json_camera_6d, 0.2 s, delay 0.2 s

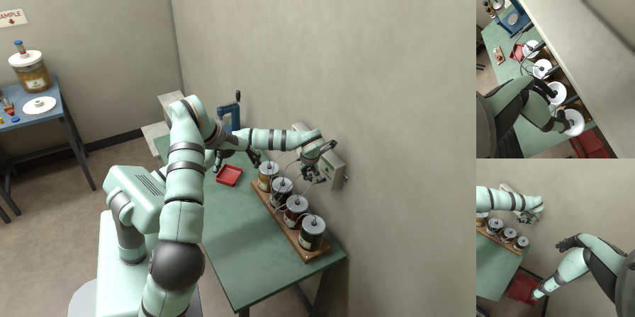R -6 18 840, 2 73 68, 97 -18 16, 81, tips 13 -10 103, 18 89 104, 3 90 105. L 278 87 1232, 44 86 27, 46 4 -89, 18, tips 14 -18 91, 14 -60 92, 6 -37 62. Base. Camera 1981, -2 -73 -68
{"right": {"position": [-0.006, 0.018, 0.840], "rotation": [-0.240, -0.657, 0.714, 0.971, -0.177, 0.163], "gripper": 0.081, "thumb": [0.013, -0.010, 0.103], "index": [0.018, 0.089, 0.104], "middle": [0.003, 0.090, 0.105]}, "left": {"position": [0.278, 0.087, 1.232], "rotation": [0.772, -0.510, 0.379, 0.462, 0.042, -0.886], "gripper": 0.018, "thumb": [0.014, -0.018, 0.091], "index": [0.014, -0.060, 0.092], "middle": [0.006, -0.037, 0.062]}, "base": [0.000, 0.000, 0.000]}

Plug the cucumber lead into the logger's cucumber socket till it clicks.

{"right": {"position": [-0.007, 0.018, 0.841], "rotation": [-0.240, -0.657, 0.715, 0.971, -0.178, 0.162], "gripper": 0.081, "thumb": [0.013, -0.010, 0.103], "index": [0.018, 0.089, 0.104], "middle": [0.003, 0.090, 0.105]}, "left": {"position": [0.217, 0.077, 1.192], "rotation": [0.773, -0.509, 0.379, 0.462, 0.041, -0.886], "gripper": 0.018, "thumb": [0.014, -0.017, 0.091], "index": [0.014, -0.061, 0.092], "middle": [0.006, -0.037, 0.062]}, "base": [0.000, 0.000, 0.000]}
